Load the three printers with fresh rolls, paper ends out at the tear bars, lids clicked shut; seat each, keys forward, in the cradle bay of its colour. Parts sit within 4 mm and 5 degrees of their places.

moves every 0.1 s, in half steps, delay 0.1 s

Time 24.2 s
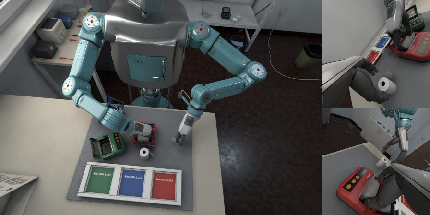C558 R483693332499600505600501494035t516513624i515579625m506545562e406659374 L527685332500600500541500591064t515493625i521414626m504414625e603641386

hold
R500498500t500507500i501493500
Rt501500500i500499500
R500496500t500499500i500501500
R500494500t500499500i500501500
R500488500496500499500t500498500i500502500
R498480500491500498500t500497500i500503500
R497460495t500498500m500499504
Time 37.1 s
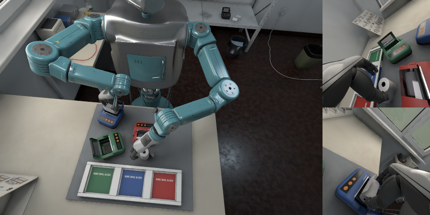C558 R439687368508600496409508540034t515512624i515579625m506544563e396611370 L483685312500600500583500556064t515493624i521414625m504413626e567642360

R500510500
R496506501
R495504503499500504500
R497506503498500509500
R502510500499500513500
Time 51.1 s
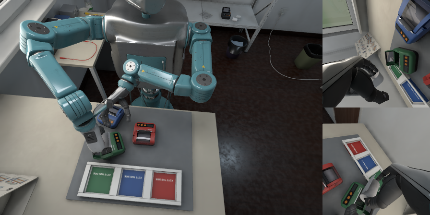C558 R446660313497594533521533408034t515513624i515579625m506545563e399595374 L459660335524558422596498528064t515493624i522414625m504414625e539626355

R474552527472484495500 L551520506531442542500
R475550525472484495500e431530530 L549520504531442542500
R481546521476486494500 L546520503531442542500e518544508
R484542518478488495500e450538521 L546520501529442542500e526518504
R487536514483490496500e461540516 L546516501529442542500e533494500
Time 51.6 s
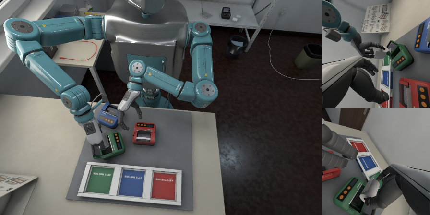C558 R440673319499600509534509406034t515513624i515579625m506545563e381598382 L473666338528586458564516575064t515493624i522414625m504414625e544639356

R492532510487494497500e472536511 L543516500531442542500e539482499
R495526505494496500500 L535514500528448538500e539474499
R499520502498498500500 L529510499525454535500e537470499
R500514500 L521508501519464526500e529474499
R500510500 L512504499513474519500e518480500
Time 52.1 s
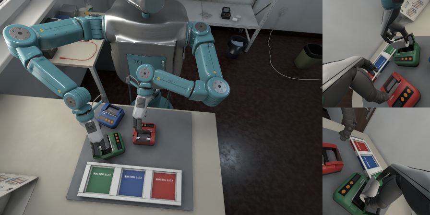C558 R439680320500600501539501408034t515513624i515579625m506545563e375606385 L482670339506599490517508598064t515493624i522414625m504414625e554635356

R498508500498500500500 L506502500507484513500e511490501
R500506500 L504500499505492505500
L502502500502498501500
L500502500
hold
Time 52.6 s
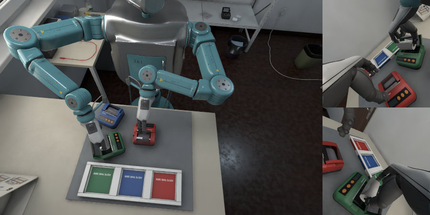C558 R438682320500600500539500408034t515513624i515579625m506545563e375607384 L483671339499600496507504600064t515493624i522414625m504414625e557633356

hold
R497516497511500503500
R497532495518498508500
R499534494514498507500
R500524498
R500516502
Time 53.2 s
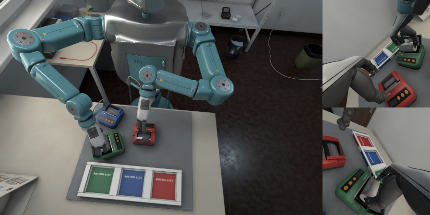C558 R438687320496600509539509409034t515513624i515579625m506545563e379608381 L483671339499600496507504600064t515493624i522414625m504414625e557633356

R500510502
R501506496500500498500
R502504491499502494500
R501506496496502493500
R499510502492500492500
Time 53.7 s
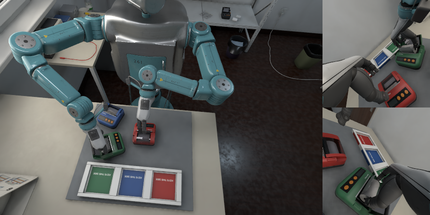C558 R438690319498600509539509408034t515513624i515579625m506545563e379610380 L483671339499600496507504600064t515493624i522414625m504414625e557633356

R500512506492500492500e477524514
R500510506494500491500e477530514
R499508504
R500506502
hold
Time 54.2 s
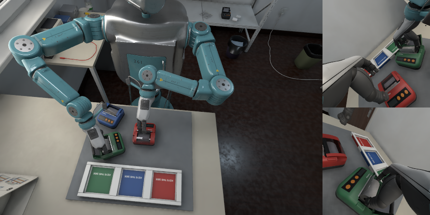C558 R438692320505600503539501408035t515513624i515579625m506545563e374615383 L483671339500600496507504600064t515493624i522414625m504414625e557633356

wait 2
Rt500511499i501490499
R500498500t500504500i500497500
R500496500t500499500i500501500
R500494500t500499500i500501500
R500490502495500505500t500498500i500501500
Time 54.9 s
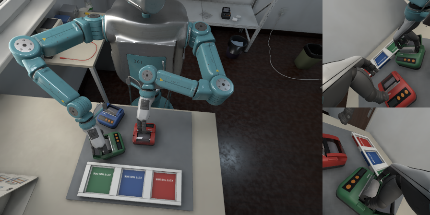C558 R438692320505600503539501408037t515511624i515581626m506545563e374615383 L483671339499600496507504600064t515493624i522414625m504414625e557633356

R500480502492502510500t500498500i500502500
R496460501t500497500i500503500m500500502
R489442497t500499500m500499506
R472434488m500498507
R456440482m500499507e483468525
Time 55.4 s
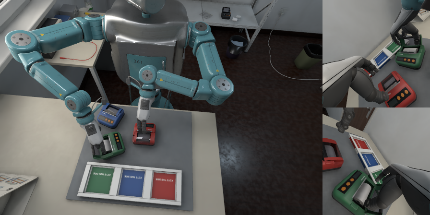C558 R437682319500600500538500408040t515509624i515584626m506544566e373611384 L483671339499600496507504600064t515493624i522414625m504414625e557633356

R440460476m500500506
R436482473
R447510478
R468530485m500500501
R484542494
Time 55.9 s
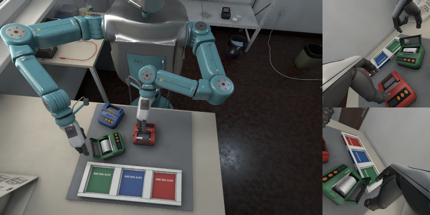C558 R423677314500600500539500408040t515509624i515584626m506543574e369609390 L483671339500600496507504600064t515493624i522414625m504414625e557633356

R495542497
R514534507
R532520515e510498489
R550508520
R557502523t501500500
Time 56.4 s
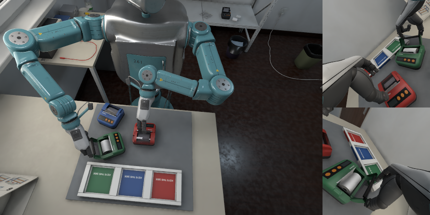C558 R426686315500600500538500408040t514509624i515584626m506543574e370612388 L483671339500600496507504600064t515493624i522414625m504414625e557633356

R557504523
R553508522
R541510517
R530508511
R516510508
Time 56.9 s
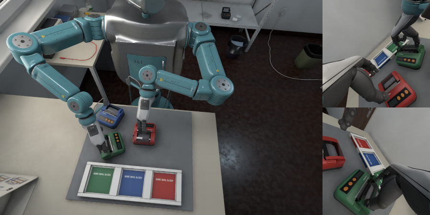C558 R439687320500600500538500408040t515509624i515584626m506543574e374613384 L483671339499600496507504600064t515493624i522414625m504414625e557633356

R507514504
R502516501
R500514498i501500500
R498520500i501501500e507502494
R498526500e505506495
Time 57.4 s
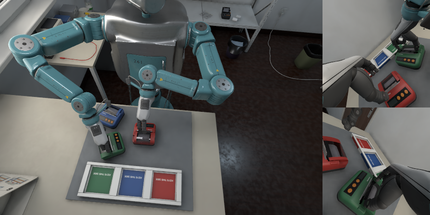C558 R441689321500600499538499408041t515508624i515583625m506543574e375614382 L483671340499600496507504600064t515493624i522414625m504414625e557633356

R496530501t500502500
R496530501
R494516501t501503501
R494496501t501504501i500502500
R494468501t501504501
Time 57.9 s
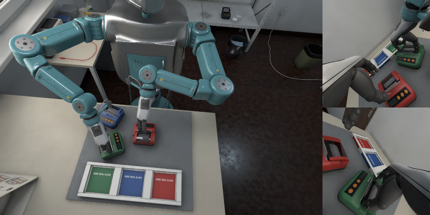C558 R441690321500600500538500408041t515508624i515585625m506543574e376614382 L483671340499600496507504600064t515493624i522414625m504414625e557633356

R496440499
R500440502t500499500i500499500
R500460500
R500480498
hold
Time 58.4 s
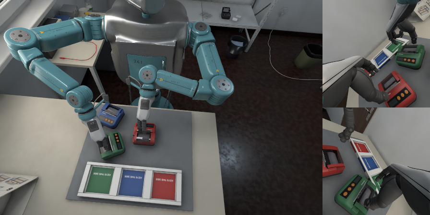C558 R440679321500600500538500408039t515510625i515585625m506543574e374609384 L483671339499600496507504600064t515493624i522414625m504414625e557633356

hold
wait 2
Lt500505500i500493499m500497500
Lt499519498i500478494m500485497
Lt499532492i500465487m500474494
Lt498534485i499467485m500467488
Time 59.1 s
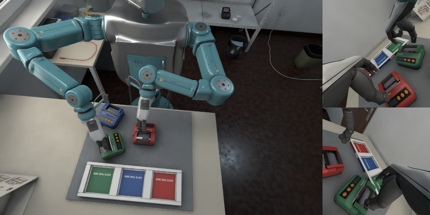C558 R440678321500600500538500408040t515509625i515584625m506543574e374608384 L483671339499600496507504600077t515499624i522406624m504409625e557633356

Lt500525485i500477487m500471486
Lt499512489
Lt502505494m500491494
Li500499499
L500502500t501497503i500504503m500502503
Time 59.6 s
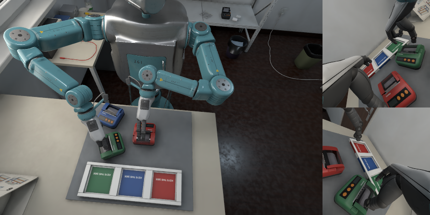C558 R440678321500600500538500408040t515509625i515584625m506543574e374608384 L483671339499600496507504600096t514535608i522371608m504371609e557633356

L500512500t500499501i500502501m500501500
L500526500t500496503i500503502m500502501
L500542500t500497503i500503503m500503503
L500552500t500498501i500501501m500502501
L500548500t500501500i500501501m500501501
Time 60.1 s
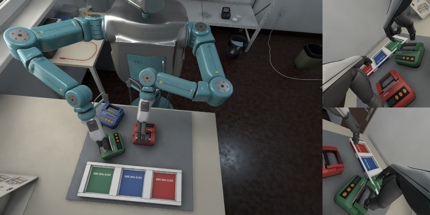C558 R440678321500600500538500408040t515509625i515584625m506543574e374608384 L483676339499600496507504600096t515532610i521374610m504373611e557636357

L498534500t500499500i500501501m500501500
L500520500t500496502i500504502m500502501
L500512502t500499500i500501500m500499500
Lt500497502i500502501m500501500
Lt500495504i500503502m500502501
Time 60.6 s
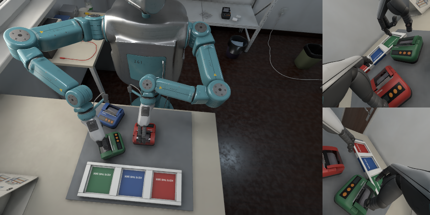C558 R440678321500600500538500408040t515509625i515584625m506543574e374608384 L483684339500600496507504600096t515530611i521377612m504375612e558641358

Lt500493505i500505503
Lm500502501
L500502498t500504498i500498500m500500501
L500522498t500502499i500500501m500502503e500502502
L501542498t500501500i500501502m500503503
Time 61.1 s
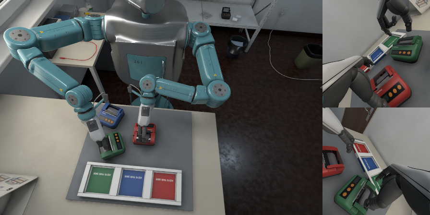C558 R440678321500600500538500408040t515509625i515584625m506543574e374608384 L483685339499600496507504600096t515524616i521381614m504377613e558641358

L502552500t500497502i500504503m500504504
L500554500t500497502i500504503m500504503
L500542500t500497502i500505503m500505503
L500530502i500504503m500505503
L500516500t500498501i500504503m500505503
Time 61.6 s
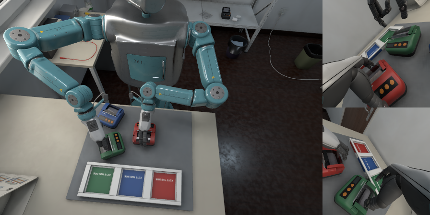C558 R440678321500600500538500408040t515509625i515584625m506543574e374608384 L483697339500600496507504600096t515523617i521384618m504382618e558646359

Lt500498501i500502502m500504503
Lt500497502i500500499m500504503
Lt500497502m500504503
Li500499499m500505503
L500498500t500496502m500503501
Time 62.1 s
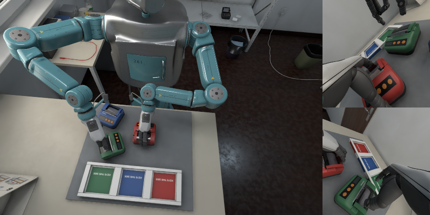C558 R440678321500600500538500408040t515509625i515584625m506543574e374608384 L483699339500600496507504600096t515519619i521386619m504389623e558647360

L500496500t500495503i500498500m500500499
Li500499499m500500499
Li500502501m500501501
L500498500t501490502i500508503m500506502
Lt501479504i499514505m500511502
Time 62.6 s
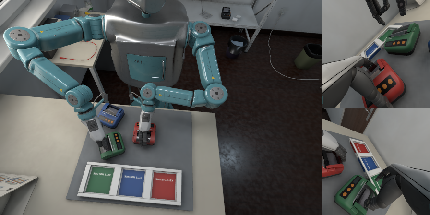C558 R440678321500600500538500408040t515509625i515584625m506543574e374608384 L483698339499600496507504600096t515516622i521384618m504388623e558647360

Lt501471504i499518506m500514502
Li499517505m500514502
Li500516504
L500498500t500474503
L500492500i500515504
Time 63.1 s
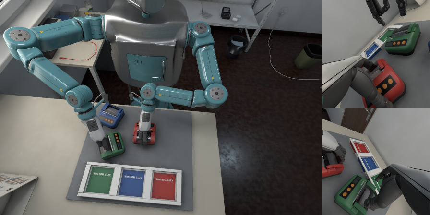C558 R440678321500600500538500408040t515509625i515584625m506543574e374608384 L483698339499600496507505600096t516512622i521390621m504390624e558647360

L500484498
L502468493498500499500
L507456486496500499500e506470492
L517448461486500501500t499474503e519466495
L529452433476500502500e535470500
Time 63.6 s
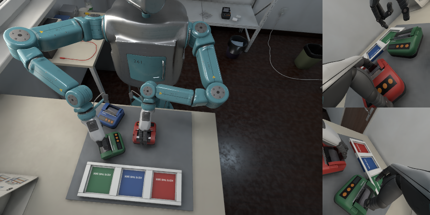C558 R440678321500600500538500408040t515509625i515584625m506543574e374608384 L483693338500600494507506600096t516512622i521389621m504390624e559644359

L541462407474500502500e545474505
L545472392478502501500e548478509
L549478383t498475503m501515502e541480508
L550482378494500501500e531482507
L548486379e517484504
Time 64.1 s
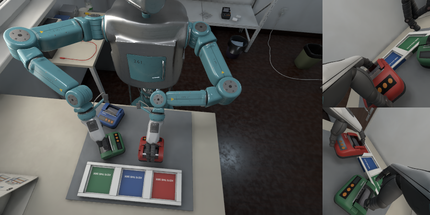C558 R440678321500600500538500408040t515509625i515584625m506543574e374608384 L494684313499597477508523597096t516511623i521388620m504389624e569637360

L545490384498500500500e504486499
L541494399e495492497
L533502418e491498496
L521510445e489504497
L511518470e491508498
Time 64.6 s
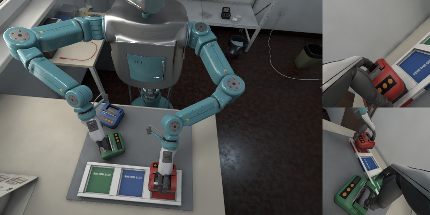C558 R440678321500600500538500408040t515509625i515584625m506543574e374608384 L505683284499597476507524597096t515511623i521388620m504389624e570635360

L501516489
L500510498
hold
hold
hold
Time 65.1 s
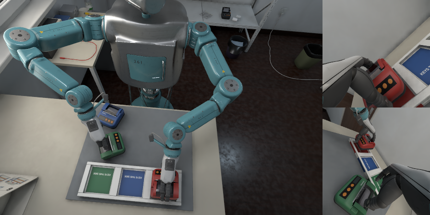C558 R440678321500600500538500408040t515509625i515584625m506543574e374608384 L507686280498597475507525597096t515511623i521388620m505389624e568636360

hold
L500498500500502500500
L500502500505502503500
L500506498510502506500t498476503m500516502
L499508496512502507500
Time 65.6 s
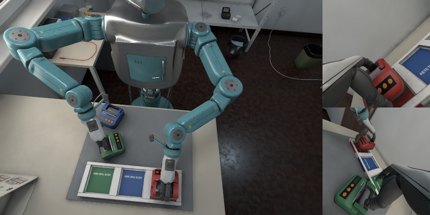C558 R440678321500600500538500408040t515509625i515584625m506543574e374608384 L507687280498597477508523597096t515511623i521388620m504389624e568636360

L499508496512500507500
L500508498510500506500
L500508498509500504500
L501508498509500502500
L502506500506500500500
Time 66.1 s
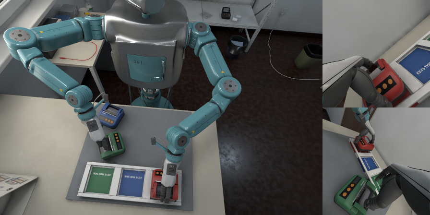C558 R440678321500600500538500408040t515509625i515584625m506543574e374608384 L507690280492599487507514599096t514511623i521388620m504389624e567637359

L505504503t500476503
L507502504
L507500504502500500500
L503502503503500497500
L500506500504500493500
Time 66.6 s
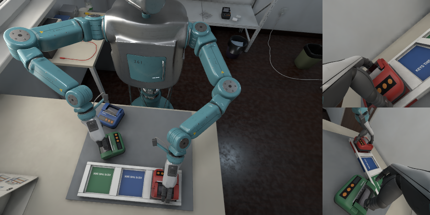C558 R440678321500600500538500408040t515509625i515584625m506543574e374608384 L508691280492599490508510599096t514511623i521388620m504389624e567637359

L498508500506500492500
L496508499506500492500
L496510499506500492500
L496508499505502495500
L496506499
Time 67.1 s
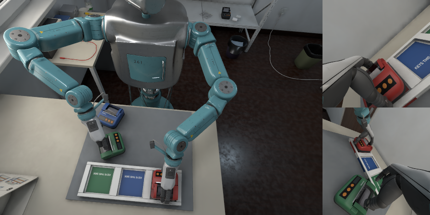C558 R440678321500600500538500408040t515509625i515584625m506543574e374608384 L507694280498600495508505600096t515511623i521388620m504389624e562637358

L498504499
hold
hold
hold
Rt500497500i500504499m500501502
Rt500485499i501518496m499504515
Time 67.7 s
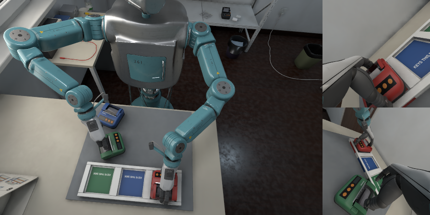C558 R440678321500600500538500408040t515509625i515584625m506543574e374608384 L507695280498600496509504600096t515511623i521388620m504389624e561638358

Rt500469493i503530491m498532537
Rt498464487i505537485m498564537
Rt498471484i505527486m499577517
Rt499483488i503516490m500554499
Rt501492492m500526493
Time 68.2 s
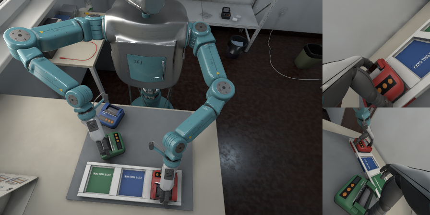C558 R440678321500600500538500408096t514469612i520626610m504612615e374608384 L507695279498600496509504600096t515511623i521388620m504389624e561638358

Rm500511495
Rt501501500i500499501m500503500 L500500500t499480503i500515504m500515502
R499500504500494500500t501504504i500495504m500498503 Lt500491502i500506502m500507501
R500500508500484500500e494492508 Lt500501500i500499500m500499500
R498500517500466500500t500502501i500499501m500499500 L498498500i500499499m500499499
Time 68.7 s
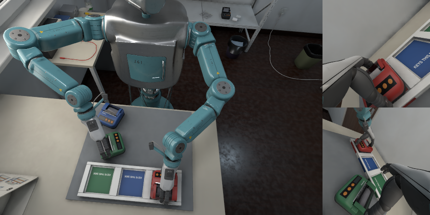C558 R440678322500600500541500409096t515466609i521626610m504627611e374608385 L507695279498600496509504600096t515512622i521388620m504389624e561638358

R497502528500448500500t500499499i500501500m500500501 L499496502t500501500i500498499m500498499
R497504536500436498500t499500500i500501500 L500492502i500498498m500498498
R496502540500430498500t500503502i500497502m500498501e472542519 L500488500t500502499i500496497m500496497
R495500545500424498500t500502502i500498502m500499501e473554517 L500486500t500509496i500490493m500492494
R494502551502422500500t500501501i500499501m500499500e481548513 L500486500t500513493i500486490m500488491
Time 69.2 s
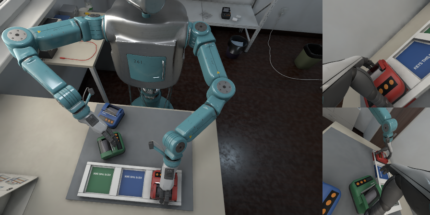C558 R440678330501600500581499442096t515469611i521625611m504625613e368612389 L507693280498600496509504600096t515515622i521384617m504385621e561637358

R495502553502420500500e493534504 L502478500t500513492i500489491m500492493
R495504553500420498500e501526496 L504468499t501507495i500495496m500498498
R497504552500420498500 L510458500t498502497i499500500m500502501
R497504552502420500500 L520450497t500500499i500503503e516470500
R497504552502420500500 L530444497i500504504
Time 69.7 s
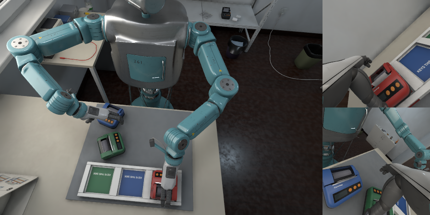C558 R438679344502600501599498511096t515469611i521625612m504625613e366621390 L508685279498600496509504600096t514529613i521372609m504377615e563634358

R496506550500422500500 L539444499i500504504
R495508547500422500500e524506473 L541452498i500504503
R497508544500422500500e530502470 L536460497
R497508538502428500500e527502475 L531470499
R498510532502436500500e529504474 L524474498
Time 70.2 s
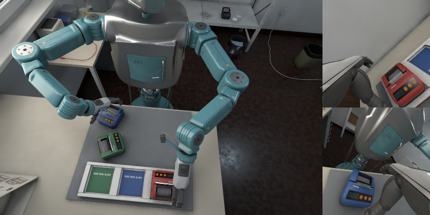C558 R437681357502600503568497574096t515469611i521625612m504625613e372623384 L518672279498600496509504600096t515528613i521378613m504378615e570627359

R497512521500452500500e524506480 L518482498
R499514511500468500500e514506488 L512488497
R499514504500482500500e510504491 L506492500
R499512502 L504496501
R500506500 L504496499
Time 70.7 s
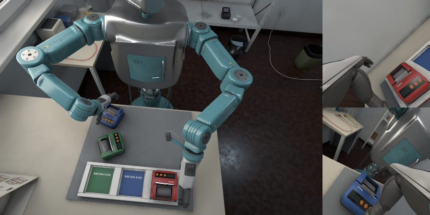C558 R436684361501600503539496592096t515469611i521625612m504625613e377625380 L521669279498600496509504600096t515528613i521378613m504378615e572625360

hold
hold
R500504500t500499500i500498501
R500522500t500504503i500494505m500496504
R499542502i500494504
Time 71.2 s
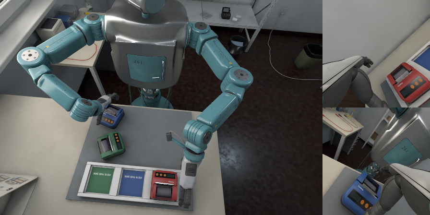C558 R436685361501600503540496592096t515469612i521624612m504625613e377625379 L522668278498600496509504600096t515528613i521378613m504378615e573625360

R500552502501500498500t500504503i500494504m500495504
R500552500t500503502i500493504m500494504
R500542500i500495503m500494504
R500530500t500502501i500496503m500495504
R500516500t500503501i500496502m500495503
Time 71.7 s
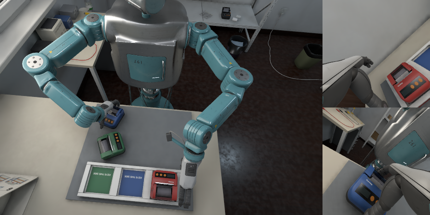C558 R436697361502600504540495592096t515475616i521614619m504616620e378632379 L522668278498600496509504600096t515528613i521378613m504378615e573625360

Rt500504502i500501499m500494503
Rt500504503m500494503
Rt500504503m500495503
Rt500504502i500502499m500500499
Rm500501499
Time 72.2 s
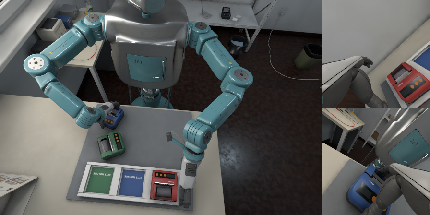C558 R436699361502600504540495592096t515480619i521615618m504610624e379633379 L522668279498600496509504600096t515528613i521378613m504378615e573625360

Rt500505503
R500498500
R500496500t500505503
Rt500506501i500497501m500497500
Rt500517503i500491503m500493501
R500498500t500526504i500484505m500488502
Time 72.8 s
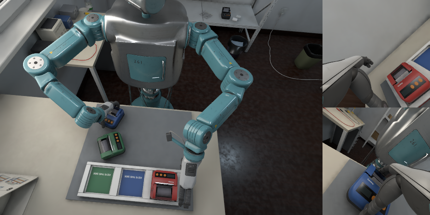C558 R436698361502600504540496592096t515485622i521616618m504612623e378633379 L522668278498600496509504600096t515528613i521378613m504378615e573625360

Rt500526504i500485505m500486503
Rm500486502
Rt500525503
hold
hold
